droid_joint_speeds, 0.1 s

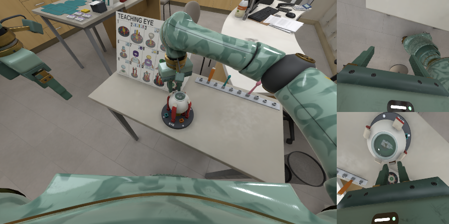R joints 90 11 -78 89 125 -126 -81, 487 -11 123, -2 -2 -100, -35 94 -1, 25. L joints 131 78 -105 123 147 -123 64, 383 360 220, -1 0 -100, -42 -91 1, 96. Torso joints 278. Base. Camera 159 3 478, 52 2 -86, 4 -100 0

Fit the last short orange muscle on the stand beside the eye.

[0.43, 0.08, -0.12, -0.11, 0.41, 0.05, 0.61, 0.77, -0.01, 0.00, 0.00, -0.01, -0.01, 0.00, -0.01, 0.13, 0.000, 0.000, 0.000, 0.00]
